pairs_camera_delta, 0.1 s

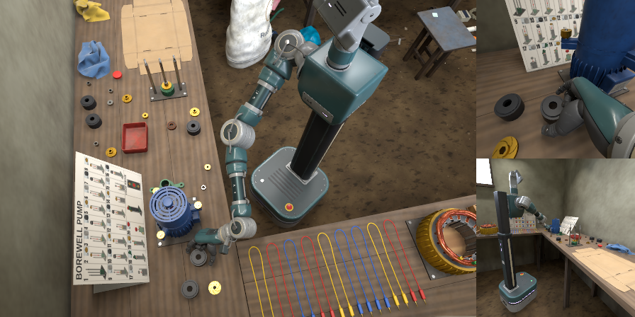R -139 351 1163, -28 83 48, -90 -41 17, 53, tips 15 0 124, 15 93 126, 6 44 74, -10 40 66, -21 39 59. Base. Camera 2036, 3 -43 -90

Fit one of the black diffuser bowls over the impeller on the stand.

position x=+0 y=-1 z=+1 grip=-5 thumb thumb_x=+0 thumb_y=+5 thumb_z=+0 index index_x=+0 index_y=-4 index_z=+0 middle middle_x=+1 middle_y=+0 middle_z=+0 ring ring_x=+0 ring_y=+0 ring_z=+0 little little_x=+0 little_y=+0 little_z=+0 | base forward=+0 left=+0 turn_left=+0.0
